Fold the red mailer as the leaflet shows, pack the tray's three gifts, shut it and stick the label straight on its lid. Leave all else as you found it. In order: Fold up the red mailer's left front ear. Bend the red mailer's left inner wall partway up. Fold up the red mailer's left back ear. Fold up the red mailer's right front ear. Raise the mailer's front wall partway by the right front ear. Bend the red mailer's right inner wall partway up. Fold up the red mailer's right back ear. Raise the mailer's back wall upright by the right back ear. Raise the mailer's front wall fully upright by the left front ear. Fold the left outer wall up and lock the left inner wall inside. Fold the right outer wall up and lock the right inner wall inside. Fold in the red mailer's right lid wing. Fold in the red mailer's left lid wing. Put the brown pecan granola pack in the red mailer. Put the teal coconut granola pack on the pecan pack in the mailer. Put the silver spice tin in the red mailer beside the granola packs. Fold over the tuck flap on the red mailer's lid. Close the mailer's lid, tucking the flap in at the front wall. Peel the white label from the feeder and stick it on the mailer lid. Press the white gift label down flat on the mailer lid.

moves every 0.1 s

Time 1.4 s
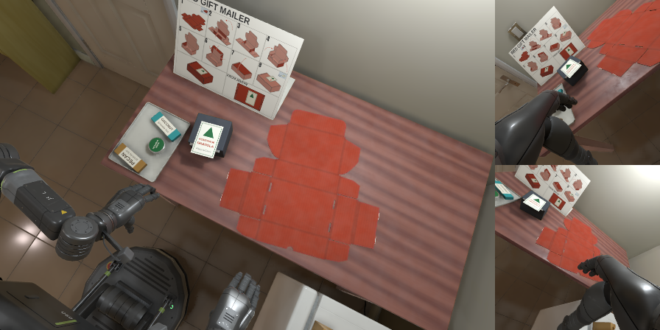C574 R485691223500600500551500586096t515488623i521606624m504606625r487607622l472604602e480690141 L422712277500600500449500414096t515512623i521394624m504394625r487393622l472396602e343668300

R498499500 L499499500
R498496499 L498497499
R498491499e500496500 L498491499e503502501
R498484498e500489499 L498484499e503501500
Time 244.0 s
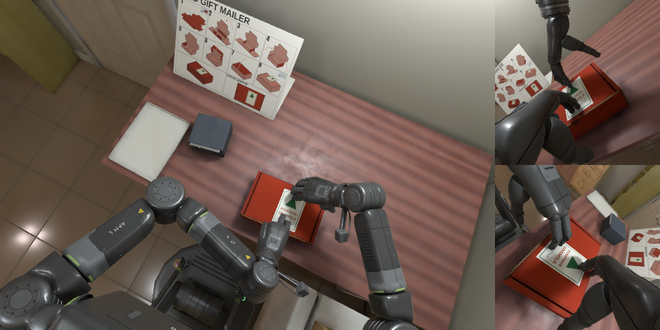C574 R546723286515599497409515539096t515487623i521605624m507608625r487607621l471605602e568670204 L518727260504599510461511409072t515496624i524410625m506410625r490460566l479461560e444688281

R506489511m498496502 L496491500497503498500m499511500
R503475504m497496502 L492475503497506494500e487487518
R505462495500503499500m498500500 L482464511498508491500m500498500e476468533
R511459485500506500500m499501499 L469463520498510490500m501492500e459463541
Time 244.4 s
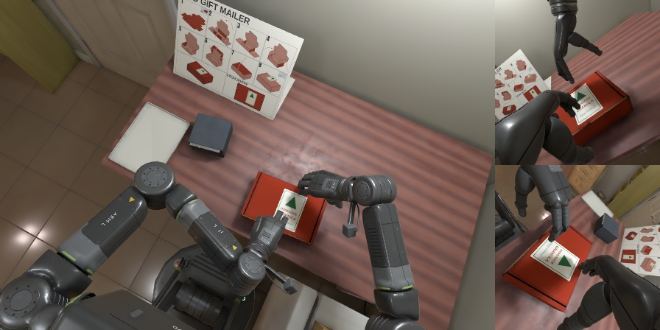C574 R549713286516599496411517542096t515488623i521605624m504605626r487607621l471605602e568666206 L514717264514599507454513412068t515496624i524410625m506417625r490460566l479461560e438682289

R521466475501510502500m500502499 L461470527499511491500m501491500e442475540
R530475468501514504500 L457477532499511491500e430487533
R534481464500515504500 L456482534500511492500e423498524
R533482465500515504500 L458483534500511493500e420500516
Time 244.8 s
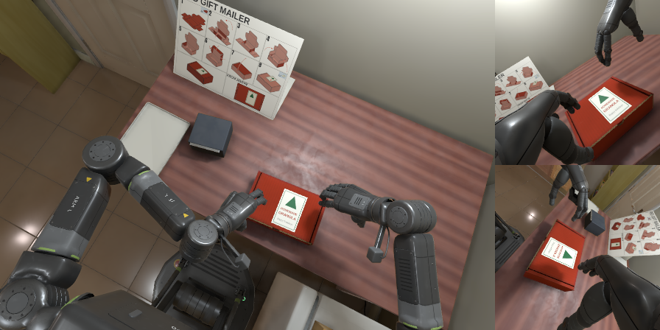C574 R562702273511599495420512558096t515488623i521605624m504606625r487607621l471605602e573662191 L497708277527596502442518421072t515496624i524410625m507410625r490460566l479461560e411675303

R529484469500513504500 L462485531500509493500e425498508
R522487476500510503500 L469488525500507494500e439495502
R512492487500506501500 L481492515501504497500
hold
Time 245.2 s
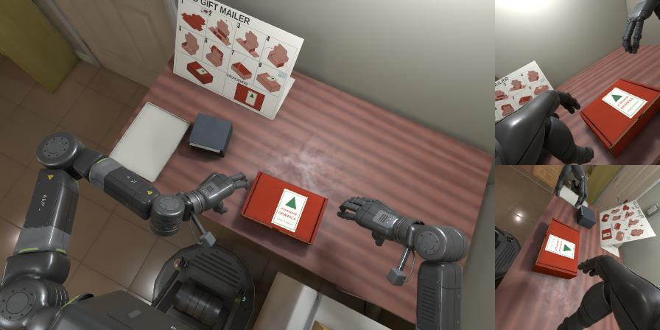C574 R569698265506600494427509568096t515488623i521605624m504606625r487607621l471605602e575660179 L487703286533594500436523426072t515496624i524410625m507410625r490460566l479461560e386674305

R500499500 L499499500
R500500500500500500500
hold
hold
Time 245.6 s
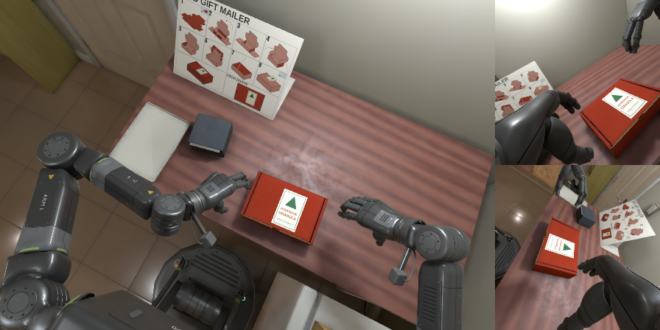C574 R570699265506600494427509568096t515488623i521605624m504606625r487607621l471605602e575660179 L487704286533594500436523426072t515496624i524410625m507410625r490460566l479461560e386673305

R497498499
R497498499 L498499499
R497498500
hold
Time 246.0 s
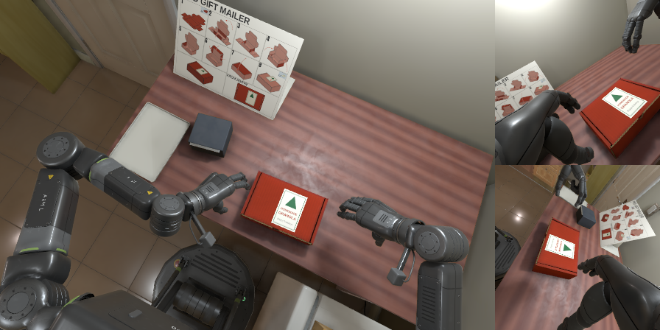C574 R569698265506600494427509568096t515488623i521605624m504606625r487607621l471605602e575660179 L487704286533594500436523426072t515496624i524410625m507410625r490460566l479461560e385673305

hold
hold
R492504498501499500500 L505505494500507503500
R486510496501498501500 L513510489500513508500
R480516494501497501500 L517513487501515510500
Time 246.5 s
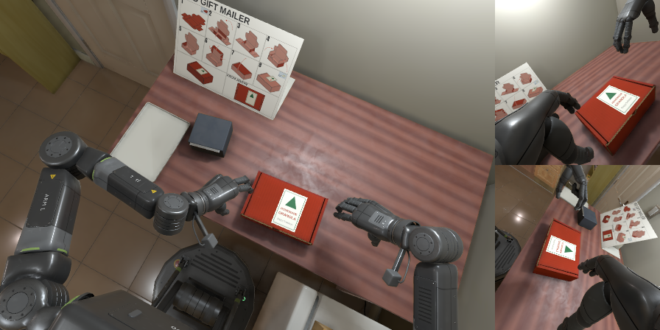C574 R567700264506600495427508567096t515488623i521605624m504606625r487607621l471605602e575661178 L489705284530595498431521430072t515496624i524410625m507410625r490460566l479461560e388673306

R476519493502496501500 L518512487501516510500
R472520493503495501500 L518512487501516510500
R470521493503495502500 L518512487501516510500
R470522493502495502500e499503492 L518512488502516510500e530490499
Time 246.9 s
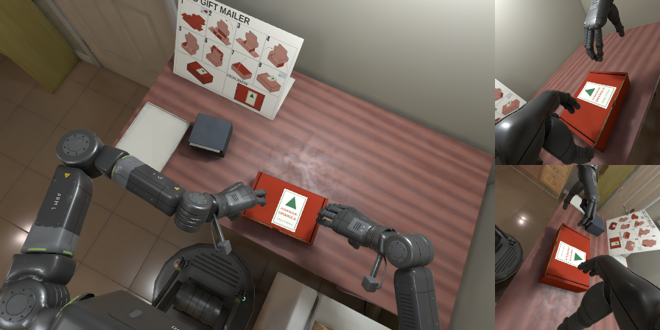C574 R556709262504600499422504562096t515488623i521605624m504606625r487607621l471605602e574664173 L497712278512599495413508451072t515496624i524410625m507410625r490460566l479461560e399671306

R472522493502495502500 L519512488501515510500
R474523494502495501500 L519512488501515510500
R477524495502496501500 L518514489501516510500
R483521497502497501500 L515517491501516510500
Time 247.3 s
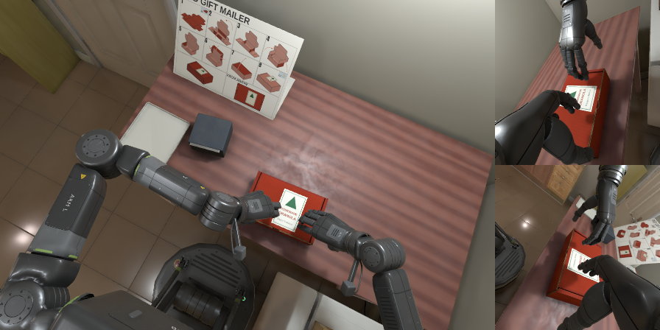C574 R545720260503600501418501557096t515488623i521605624m504606625r487607621l471605602e574666172 L505718273496600495404495472072t515496624i524410625m507410625r490460566l479461560e412667304

R490518499502497501500 L510519494501514509500
R495515500 L504517497501509506500
R498511501 L500512500
R500506504 L500507505
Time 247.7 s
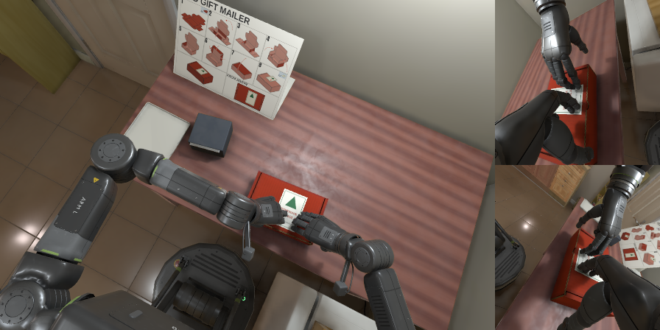C574 R543726260501600503416499555096t515488623i521605624m505606625r487607621l471605602e574669172 L508724272486599498402486486071t515496624i524410625m507411625r490460566l479461560e418669302

R502502509 L501503509
R506502517 L504503515m499498501
R510501523m498501501 L506502520m499497501
R511501525 L507502523e502497500
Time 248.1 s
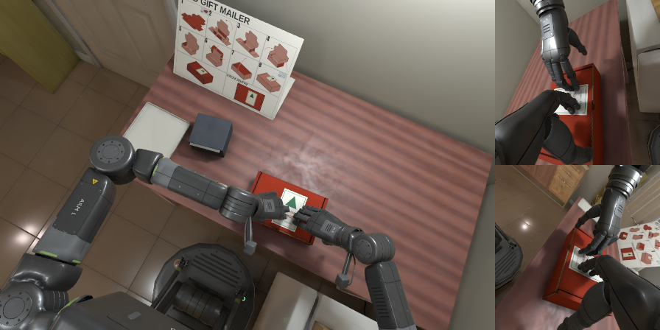C574 R545726265501600504416498555096t515488623i521605624m505608625r487607621l471605602e573670177 L510724276487599498402487486070t515496624i524410625m507412625r490460566l479461560e418669302

R510501524m497499501 L508502525m499495501e502496500
R510501523m497497501 L508502525
R510501523 L507502524i499499500m499494501
R509501522m498496501e497499522 L507503523
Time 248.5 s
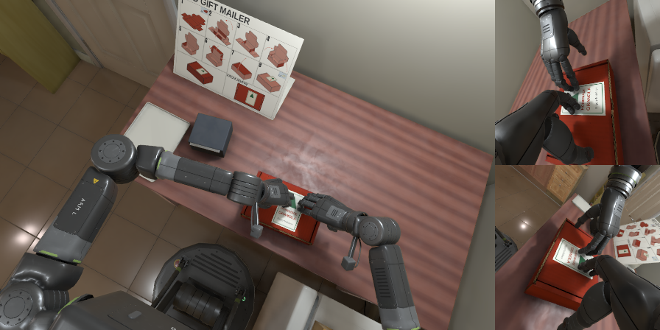C574 R549726275500600504416498554096t515488623i521605624m504609625r487607621l471605602e572672186 L514724285487599498402487486070t515496624i524410625m506412625r490460566l479461560e420668302

R509501521 L507503522m499494501
R507501516m498496501 L505503519m499493501
R505501512 L502502514
R504497507 L500498508m499493501
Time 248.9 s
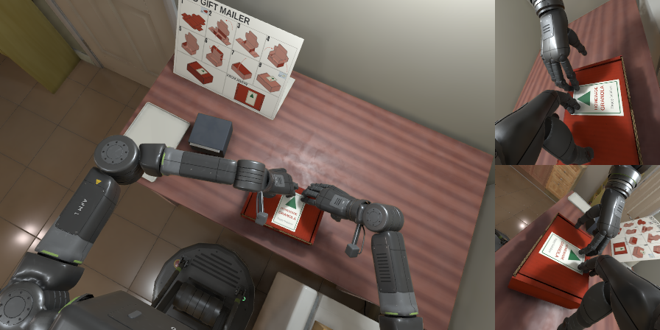C574 R552726281500600504416498554096t515488623i521605624m504607625r487607621l471605602e571672193 L517724292487599498402487486071t515496624i523410625m506411625r490460566l479461560e421668301

R502491503m499497501 L499493504
R502479500 L497483502i501500500m499495501
R504468495m501501500 L493473501500499500500t500503500i501498500m500499500
R512461485499504499500m501502499 L480467501499497498500t500509500i500492500m501496499e480483508
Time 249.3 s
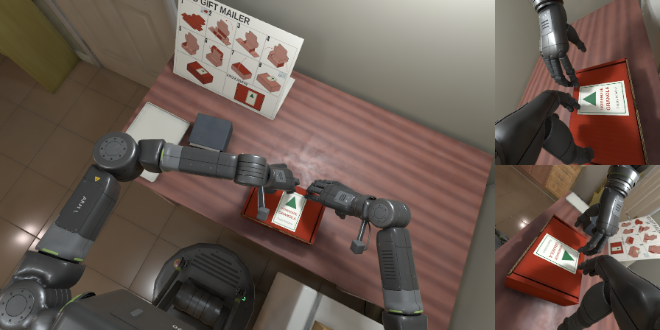C574 R554719282501600503416499555096t515488623i521605624m503604626r487607621l471605602e572669193 L516718294486599498402486485075t515497624i524409625m505404626r490460566l479461560e420665302

R520462477497507498500m501502499 L467469503499494495500t500513500i500488500m501491500e465486511
R526464472496509497500 L457473505498492494500t500512499i500489499m501490500e453492511
R528468471495509497500 L453479506498491493500i500494499e446494509
R525474473495508498500 L452482507497491493500e446497505
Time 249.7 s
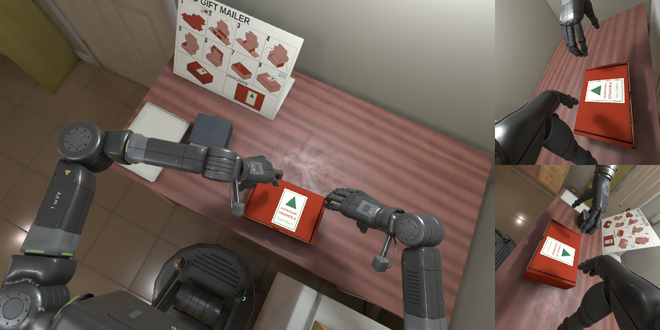C574 R564704271505600498423505564096t515488623i521605624m504606625r487607621l471605602e574662183 L501707296495600495403494475096t515512623i524396625m507394626r490460566l479461560e402660307

R520479478496506498500 L454483506497491494500e448499501
R511487488498504499500 L461484505498492495500e456499498
L469488504498494496500e465498497
L482492503
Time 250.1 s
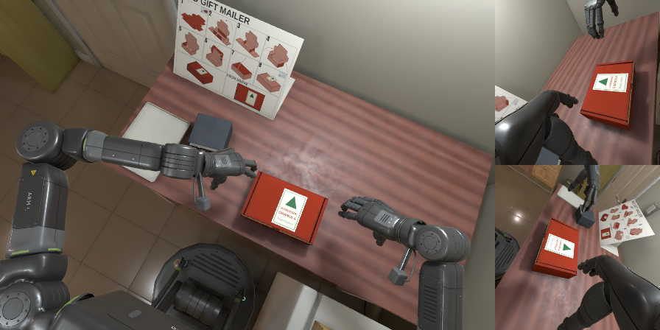C574 R570699265506600494428508569096t515488623i521605624m504606625r487607621l471605602e575660179 L485701298504600492407501464096t515512623i524395624m507394626r490460566l479461560e382660307

R499499500 L493497501
L499499499500500500500
L499499499
hold
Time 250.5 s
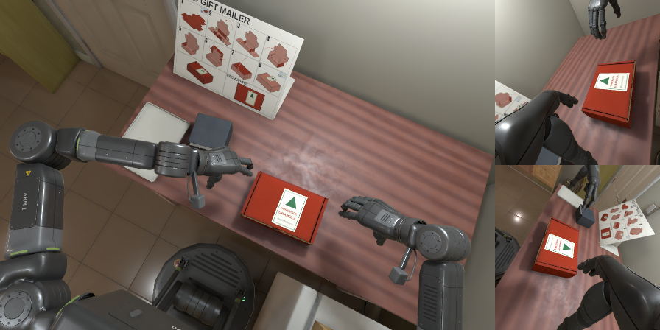C574 R570699265506600494428508569096t515488623i521605624m504606625r487607621l471605602e575660179 L484700298505599491407501464096t515512623i524395624m507394626r490460566l479461560e380660306

hold
hold
hold
hold
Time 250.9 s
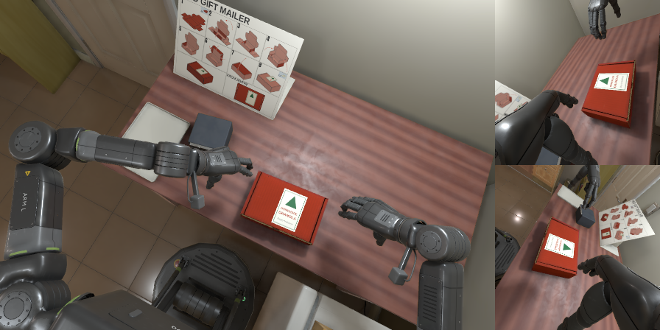C574 R570699265506600494428508569096t515488623i521605624m504606625r487607621l471605602e575660179 L483700298505599491407501464096t515512623i524395624m507394626r490460566l479461560e380659306

hold
hold
hold
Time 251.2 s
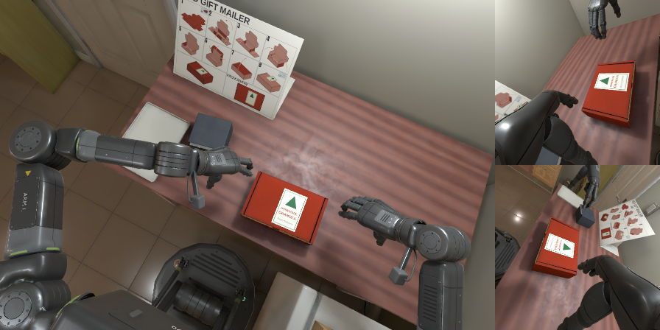C574 R570699265506600494428508569096t515488623i521605624m504606625r487607621l471605602e575660179 L483700298505599491407501464096t515512623i524395624m507394626r490460566l479461560e380659306

hold
hold
hold
hold
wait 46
done
